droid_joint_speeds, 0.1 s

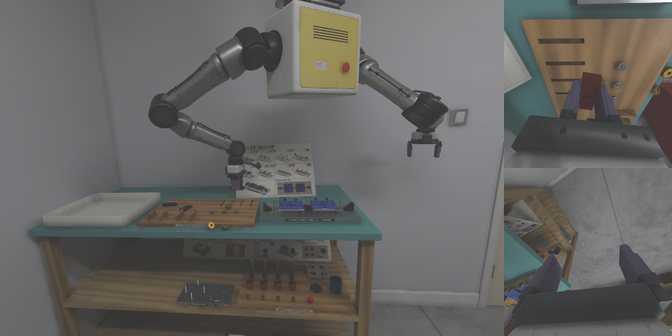R joints -54 0 72 113 50 -90 -12, -119 -560 1037, 1 0 -100, -76 -65 -1, 94. L joints 48 50 -112 120 33 -64 -45, 243 223 935, 0 0 -100, -71 71 0, 26. Torso joints 760. Base. Camera -714 638 1228, 87 -45 -20, -47 -88 -4

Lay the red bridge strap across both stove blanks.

[0.00, 0.00, -0.01, -0.01, -0.01, 0.01, 0.00, 0.00, -0.43, -0.42, 0.04, 0.17, -0.42, -0.48, 0.67, 1.00, 0.004, 0.000, 0.000, 0.00]
